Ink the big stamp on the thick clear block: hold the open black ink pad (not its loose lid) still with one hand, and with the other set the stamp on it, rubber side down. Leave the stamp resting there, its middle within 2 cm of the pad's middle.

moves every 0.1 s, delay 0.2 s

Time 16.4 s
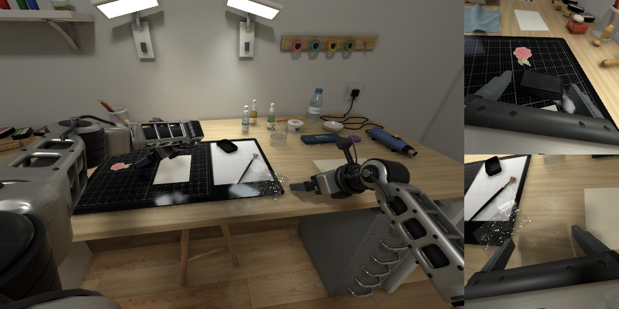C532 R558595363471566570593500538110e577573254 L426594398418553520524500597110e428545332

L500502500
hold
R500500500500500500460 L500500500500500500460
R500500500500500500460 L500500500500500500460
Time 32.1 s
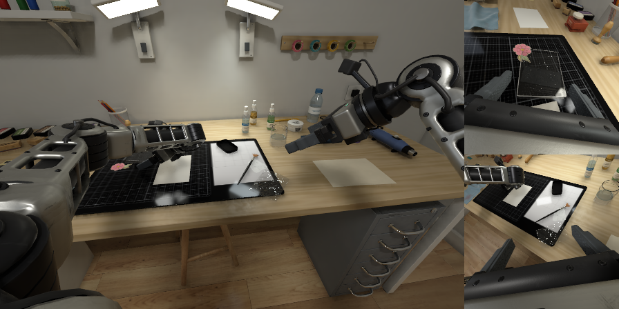C532 R540551350443566550566500575110e581552261 L427594398418553521525500597110e429546332

L531470492e513481507
L526474494500500500500e511483505
L517483496e509487504
L508493498e506492503
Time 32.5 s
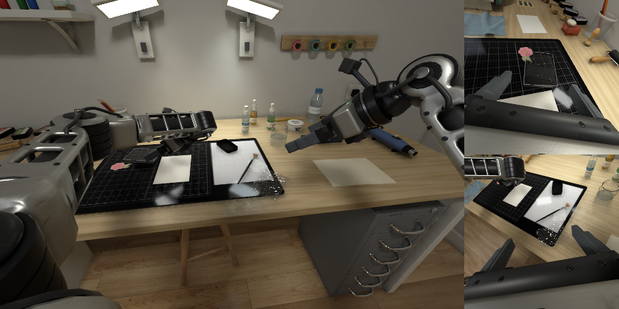C532 R540551350443566550566500575110e581552262 L438583395418553522525500597110e432541334

R500500500
hold
L499500500
hold
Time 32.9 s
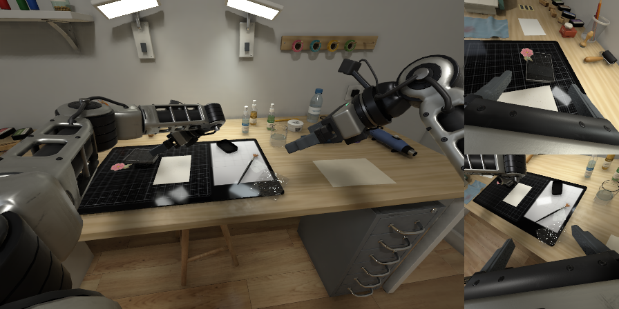C532 R540551350443566550566500575110e581552261 L443578394418553522525500597110e434537335

L500500500
hold
hold
hold
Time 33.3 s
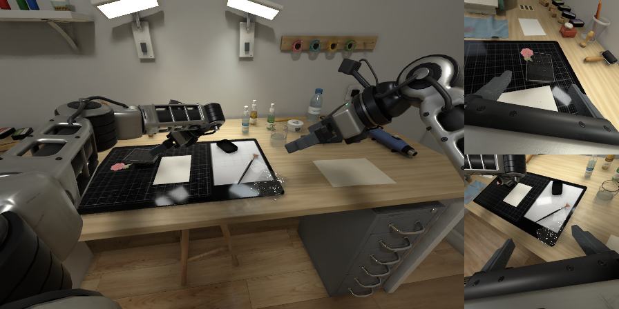C532 R540551350443566550566500575110e581552261 L443578394418553521525500597110e434537335

hold
hold
hold
hold
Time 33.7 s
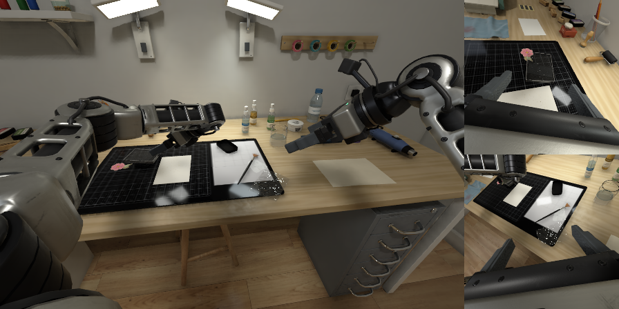C532 R540551350443566550566500575110e581552261 L443578394418553521525500597110e434537335

done
